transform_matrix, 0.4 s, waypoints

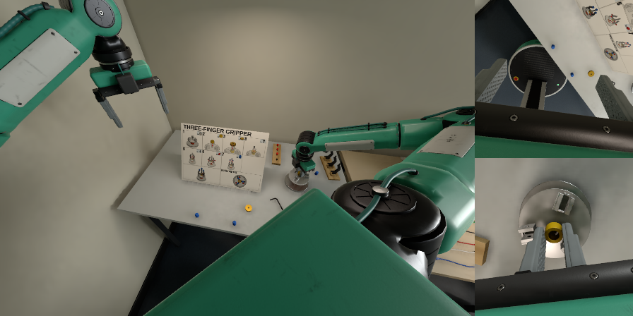R 338 -571 91, -6 -18 -98, -96 29 0, 21. L 578 -51 469, 0 0 -100, 0 -100 0, 110. Base. Camera 120 -48 705, 56 -39 -73, -57 -82 0
right matrix: -0.285 -0.957 -0.055 0.338 -0.940 0.290 -0.182 -0.571 0.190 0.000 -0.982 0.091; gripper: 0.021
left matrix: 1.000 0.000 -0.002 0.578 0.000 -1.000 0.003 -0.051 -0.002 -0.003 -1.000 0.469; gripper: 0.110
base: 0.000 0.000 0.000

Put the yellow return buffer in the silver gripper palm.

right matrix: -0.289 -0.957 -0.018 0.337 -0.955 0.290 -0.068 -0.574 0.070 -0.002 -0.998 0.088; gripper: 0.000
left matrix: 1.000 0.000 -0.001 0.579 0.000 -1.000 0.002 -0.050 -0.001 -0.002 -1.000 0.469
